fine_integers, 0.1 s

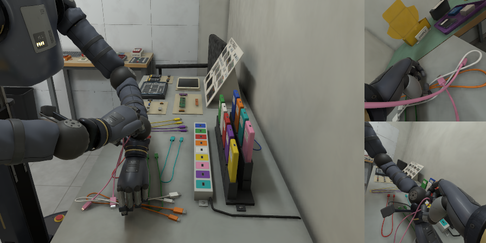R 376 -150 926, 8 64 -76, 56 60 57, 13, tips 17 27 106, 18 67 108, 6 43 74, -10 41 66, -22 39 60. L 380 -242 743, 1 -22 -97, -4 97 -22, 11, tips 17 -27 105, 18 -61 108, 6 -43 74, -10 -40 66, -22 -39 60. Base. Camera 536 -781 1265, -3 90 -44, 100 4 1
37628,-15000,92650,-8800,-26951,-10244,1310,1691,2690,10628,1765,6654,10778,645,4346,7409,-965,4057,6589,-2158,3880,5983,38028,-24209,74268,-622,31192,-3546,1076,1699,-2650,10486,1841,-6117,10771,629,-4335,7414,-979,-4017,6644,-2152,-3910,6004,0,0,0

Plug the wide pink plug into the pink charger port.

37621,-14978,92652,-8792,-26947,-10238,1308,1684,2690,10628,1761,6712,10785,644,4314,7370,-966,4062,6600,-2141,3873,5979,38022,-24184,74191,-627,31196,-3572,1297,1773,-2488,10606,1837,-6130,10778,623,-4342,7360,-982,-4017,6650,-2133,-3911,6013,3,0,0
